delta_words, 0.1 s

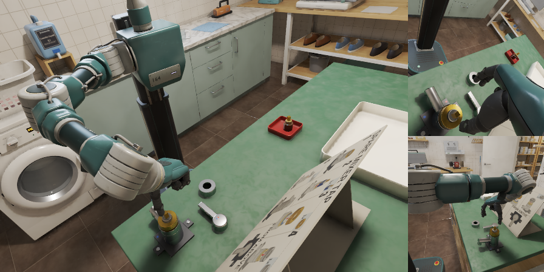R -140 454 363, -1 100 0, 32 0 95, 79, tips 15 -1 125, 24 93 126, 6 94 126, -10 40 66, -22 39 58. Camera 602, -8 62 78, 99 12 0

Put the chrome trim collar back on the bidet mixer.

R right 26 down 6 away 40 cw 8 close 1t500501500i500500500m500500500r500500500l500500502
